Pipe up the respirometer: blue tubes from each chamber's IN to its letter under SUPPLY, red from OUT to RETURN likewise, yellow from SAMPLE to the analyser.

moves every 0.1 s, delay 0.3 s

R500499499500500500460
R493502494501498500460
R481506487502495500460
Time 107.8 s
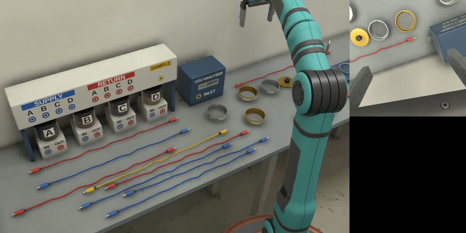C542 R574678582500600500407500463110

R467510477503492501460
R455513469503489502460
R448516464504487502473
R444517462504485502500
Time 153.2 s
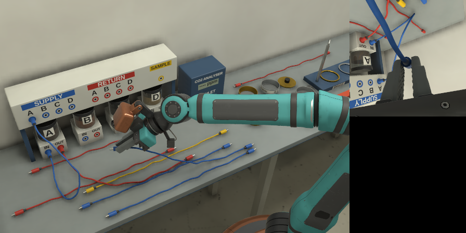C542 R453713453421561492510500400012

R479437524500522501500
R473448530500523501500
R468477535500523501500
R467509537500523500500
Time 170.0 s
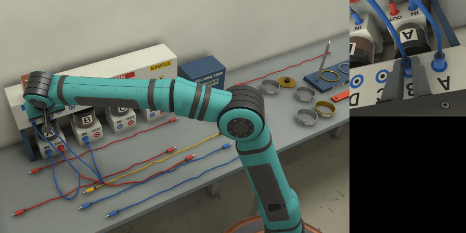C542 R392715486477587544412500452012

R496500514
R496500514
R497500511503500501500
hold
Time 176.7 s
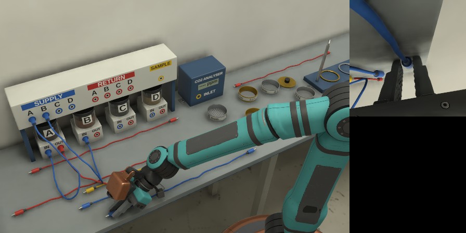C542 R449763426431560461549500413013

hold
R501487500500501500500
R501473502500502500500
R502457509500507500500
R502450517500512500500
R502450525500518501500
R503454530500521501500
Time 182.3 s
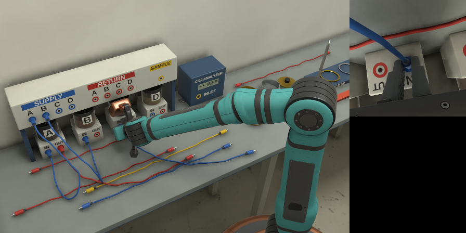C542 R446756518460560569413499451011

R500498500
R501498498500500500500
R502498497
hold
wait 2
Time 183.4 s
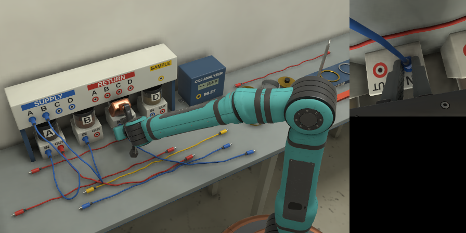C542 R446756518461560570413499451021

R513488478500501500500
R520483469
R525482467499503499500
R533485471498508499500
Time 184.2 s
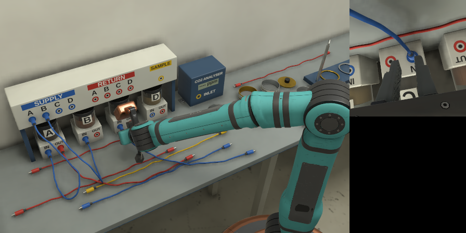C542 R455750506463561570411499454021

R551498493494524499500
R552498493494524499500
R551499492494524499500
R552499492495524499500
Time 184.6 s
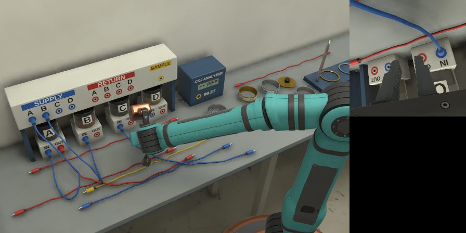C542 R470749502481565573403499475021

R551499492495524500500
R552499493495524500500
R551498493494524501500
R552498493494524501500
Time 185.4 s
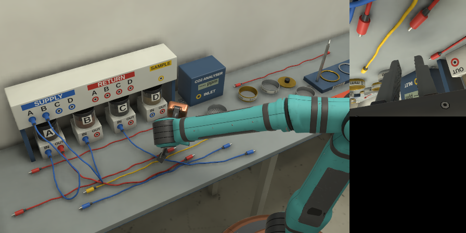C542 R504749498519575564405499530021

R551499491495524502500
R551499492496524503500
R551499491496524503500
R551498491497524504500
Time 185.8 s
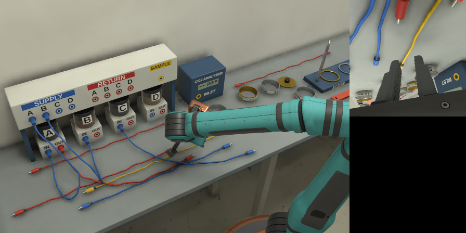C542 R521749495533579552416499554021

R550498491497523504500
R549499491497523504500
R546499491497521504500
R538499492498518503500
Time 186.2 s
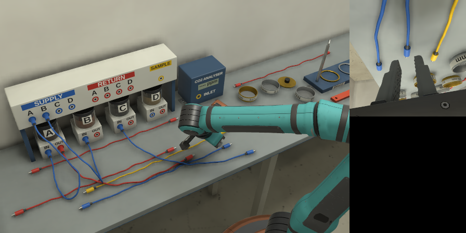C542 R539749493542583537434499575021

R530498494499514502500
R518499496
R509499498500504501500
hold
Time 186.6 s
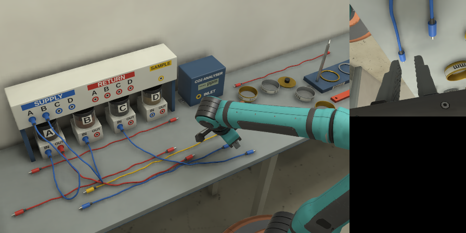C542 R554749490545586523455499589021

hold
hold
hold
hold
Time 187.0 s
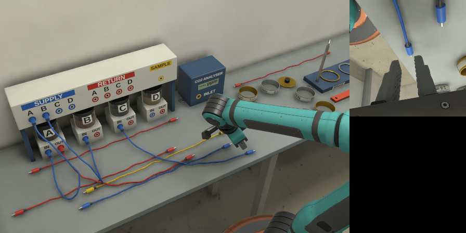C542 R559749489546587520462499592021

R499500499
R498500500
hold
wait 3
R509510502499500499500
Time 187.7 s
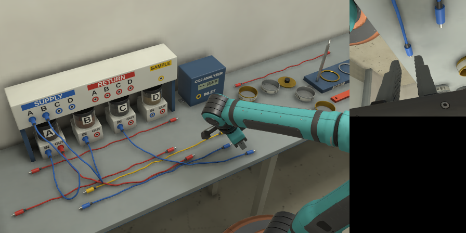C542 R558749490546587520462499592021

R517521506
R522528508
R522527508
R517523506
R512519504
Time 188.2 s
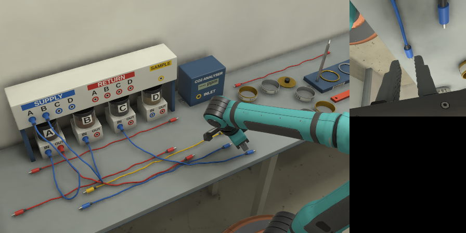C542 R562753491546587519462500592021

R507515502
R505512501
R503508500
hold
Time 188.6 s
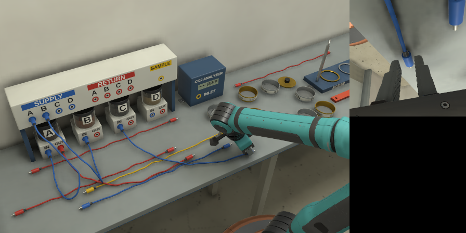C542 R567761493546587519462500592021

hold
R500500499500500500479
hold
hold
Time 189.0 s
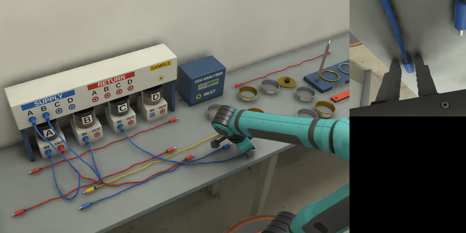C542 R568764493546587519462500592021

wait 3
R499487499
R497472499500499500500
R489456499500495500500
R480448498500491500500
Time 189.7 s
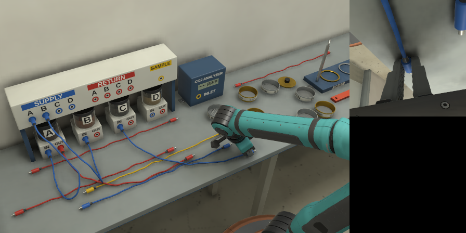C542 R568764493546587519462500592012

R469445498500486500500
R460446497500483500500
R452450496500480500500
R446455495500479500500
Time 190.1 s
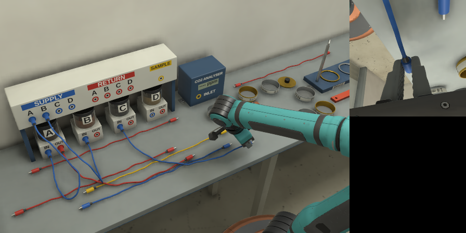C542 R564750493545587522456500590012

R441461495500479500500
R437467495500479500500
R434473495500479500500
R431479494500478500500
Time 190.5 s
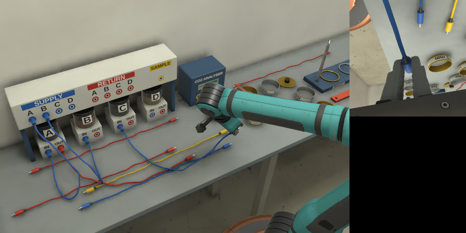C542 R548733492539586532437500577012

R430484493500479501500
R429488493500479501500
R429490493499480501500
R428491493500479501500
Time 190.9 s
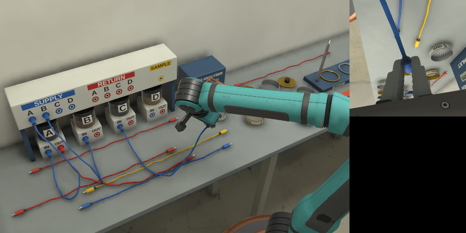C542 R525724490531586540420501559012

R428491493500480500500
R428491493500479500500
R428491493500480501500
R428491493500480501500
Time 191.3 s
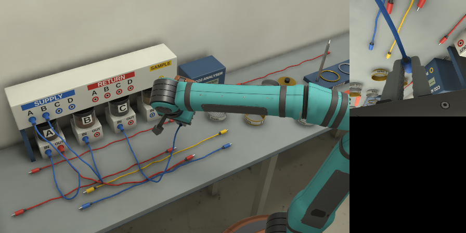C542 R501721487520586546408501539012

R428491493500480501500
R428491493500479501500
R428491493500479501500
R429490493500479501500
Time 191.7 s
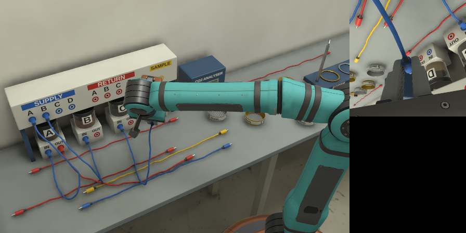C542 R477718485509586549401501516012

R429490493500479501500
R429490493500480501500
R429490493500480501500
R429490493500480501500
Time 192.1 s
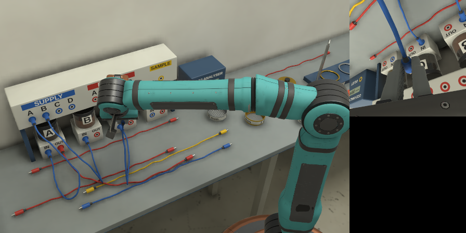C542 R453714482497587550400501492012

R430489493500480501500
R433489494500481501500
R444494500500484501500
R456502508500488501500
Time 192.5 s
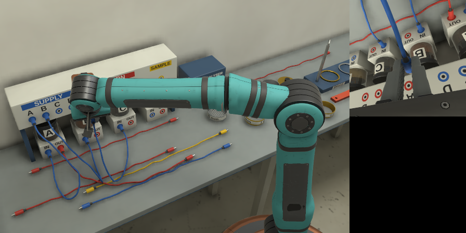C542 R428711480486587548405501469012

R469510517500493501500
R478515521
R485514520
R490511517
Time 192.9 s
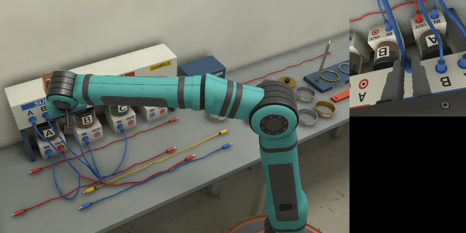C542 R410710480477587544412501453012

hold
hold
R501499501
hold
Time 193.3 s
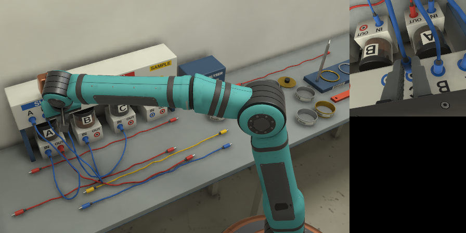C542 R404715487476587544412500452012

hold
hold
hold
hold
R502498499
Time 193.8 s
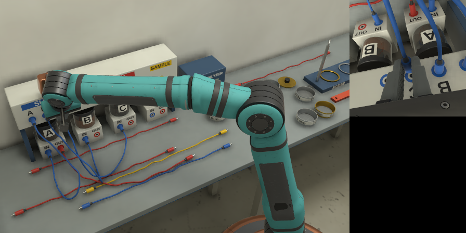C542 R404716487476587544412500452012

hold
R502497499
hold
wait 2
R500499502500499500500
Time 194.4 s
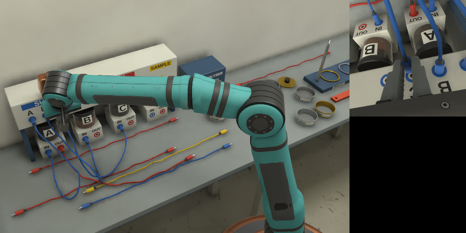C542 R404716487476587544412500452012

R499499505
R497499507
R497498508
R497498509
R497498509
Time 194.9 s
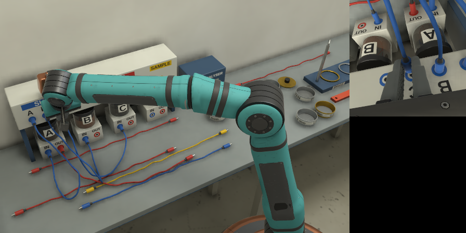C542 R404716488476587544413500451012

hold
hold
hold
hold
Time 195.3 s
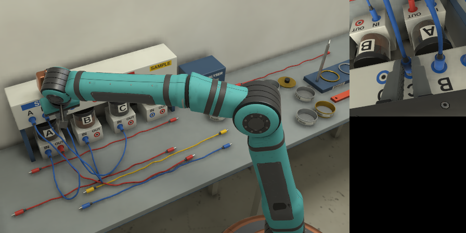C542 R402715490476587543413500451012

hold
hold
R499499506
R498499510502500501500
R497500513
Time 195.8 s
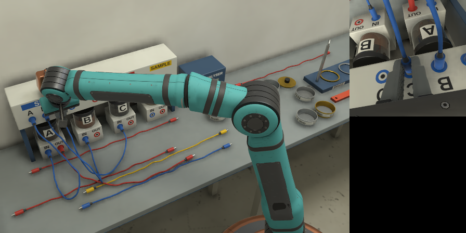C542 R402715491476587543413500451012

R496500515
hold
R496500513504501502500
hold
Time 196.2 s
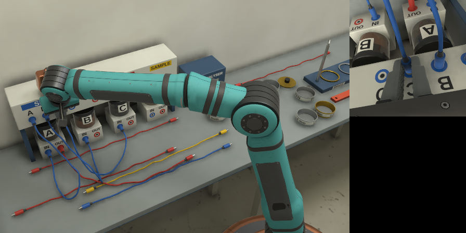C542 R402715491476588542413500450012

R497501512
hold
hold
hold
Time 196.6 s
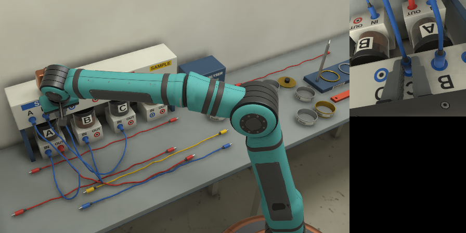C542 R401715492476587542413500451012

R500499506
R501499501502501501500
R502499498
R503499497501501500500
R504499498
hold
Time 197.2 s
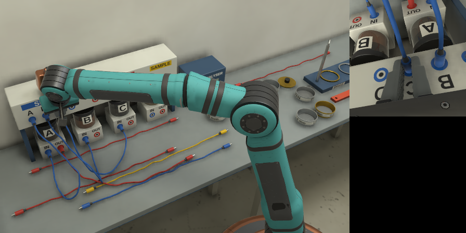C542 R401715492475587543413500450012

hold
R503499499500501499510
R503499500500501499508
R503498499
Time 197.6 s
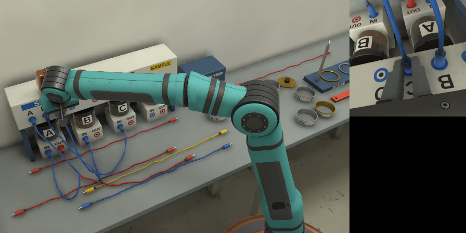C542 R401715492475587543413499451012

R502497497
R507493488
R513487478
R519482469
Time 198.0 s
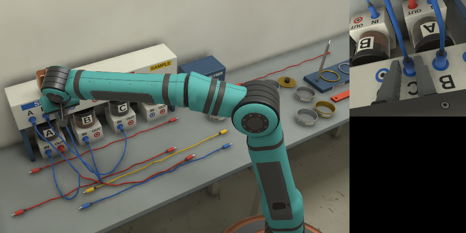C542 R402715492476587543413500451020

R525480467500502501500
R535488473500506500500
R546497483500511500500
R557507495500517500500
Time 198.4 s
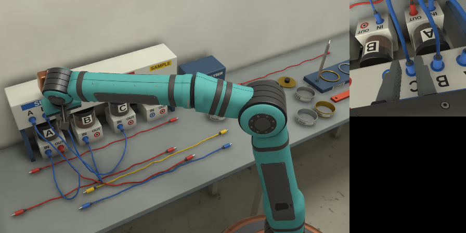C542 R406712485476587544413500451020

R565514503500521500500
R568519507500523500500
R570520509500524499500
R570521509500524499500
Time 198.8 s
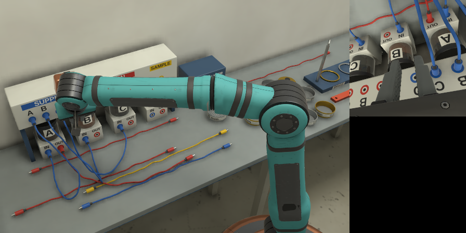C542 R421711480482587547407500464020

R570520509500524499500
R570520509500524500500
R570520509500524500500
R570521509500524499500
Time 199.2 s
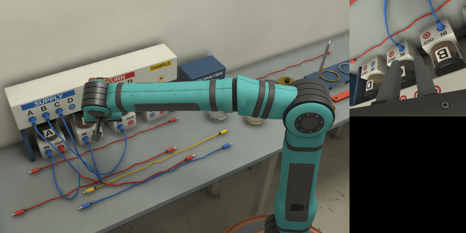C542 R444719483495587550400500491020

R570521509500524499500
R570521509500524499500
R570520508500524499500
R570520508500524500500
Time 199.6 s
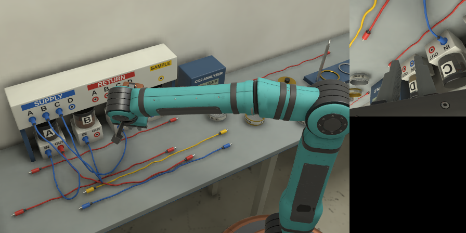C542 R468726487509587549402500519020

R570520508500524500500
R570520508500524500500
R569520508500524499500
R569521508500524499500
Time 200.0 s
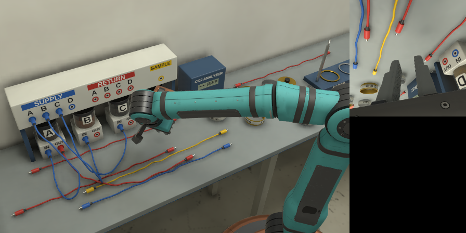C542 R491734490522587545411500545020

R568521508500524499500
R568520507500524499500
R564519507500523500500
R554516506500519500500
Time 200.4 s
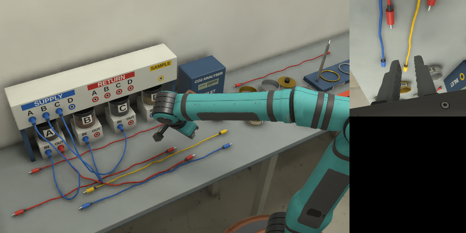C542 R514741493534587537427500568020

R542512504500515500500
R525507502
R512502501
hold
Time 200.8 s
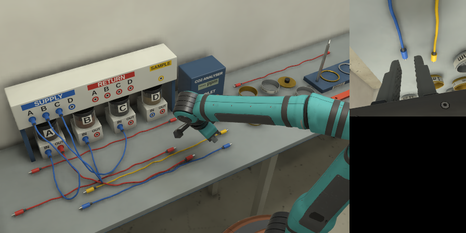C542 R535747496542587527446500584020

hold
hold
hold
hold
hold
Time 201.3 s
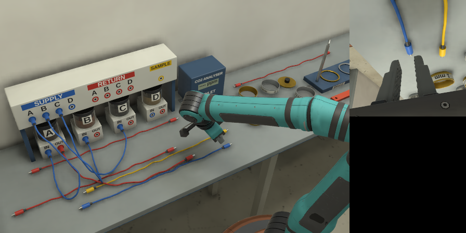C542 R539749496543587525450500587020

R500500500
hold
hold
R500499499
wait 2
R504504501503501494500
R509510504506501489500
R512515506509501483500
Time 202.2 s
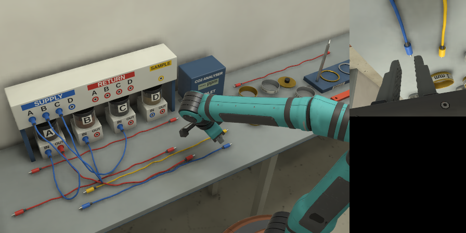C542 R539749497543587525450500587020

R514517507510501481500
R513517506510501481500
R512517506509500483500
R511516505507500487500
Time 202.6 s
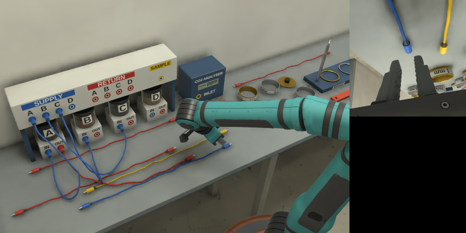C542 R542752498555578530451500587020

R509516504505500491500
R507515503503500495500
R506513502
R504509501
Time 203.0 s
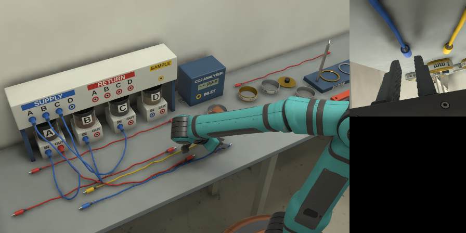C542 R545759500568563537452500588020

hold
hold
R500499499500500500480
hold
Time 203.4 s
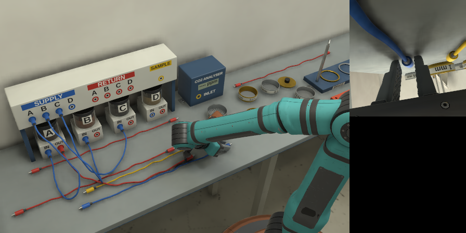C542 R547763501570560538452500588020

hold
hold
hold
hold
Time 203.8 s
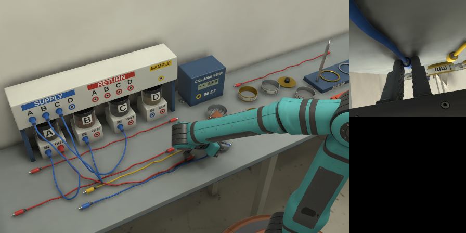C542 R547763501570560539452500588012

R500486500500499500500
R498471501500497500500
R491456503500492500500
R484451505500486500500
R477452508501480500500
R474457509501477500500
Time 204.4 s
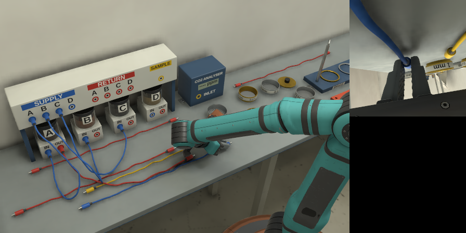C542 R547759501570560539451501587011

R472461510501476500500
R471464511500475500500
R469467511500475500500
R468469511500475501500
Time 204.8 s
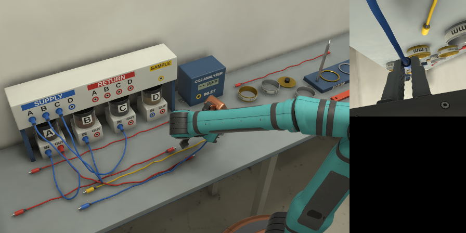C542 R540744504561560552434501576011

R466473511501475501500
R464477511501475501500
R462483512501475500500
R459490513500475500500
